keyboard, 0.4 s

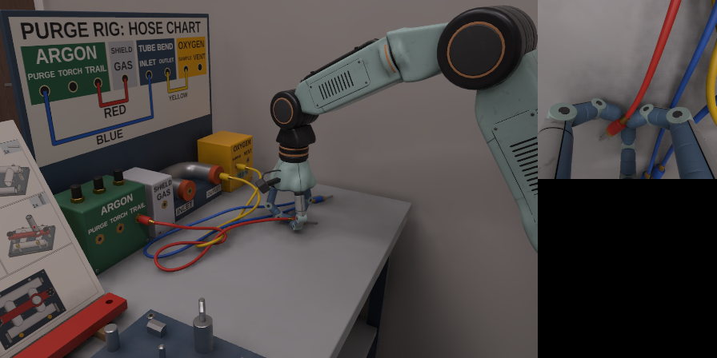R 54 417 808, 0 100 1, -28 -1 96, 6, tips 0 -17 132, 3 4 129, -9 6 129. Base. Camera 419, 1 36 93, 100 -2 0

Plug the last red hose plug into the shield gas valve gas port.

> a2 r45 s1 q2 x6
